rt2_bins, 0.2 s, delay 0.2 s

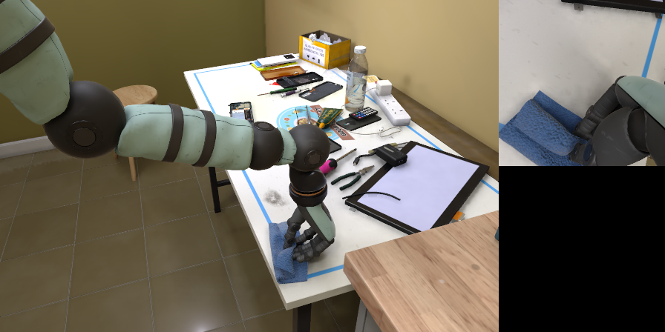R 434 18 17, -53 11 -84, 82 -17 -55, 0, tips 14 39 125, 21 50 125, 5 49 126, -11 47 122, -28 48 110. Camera 229 -483 586, 20 80 -57, 96 -29 -6

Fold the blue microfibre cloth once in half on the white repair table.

0 138 131 127 127 125 133 255 128 128 128 128 128 128 128 128 128 128 128 128 128 128 128
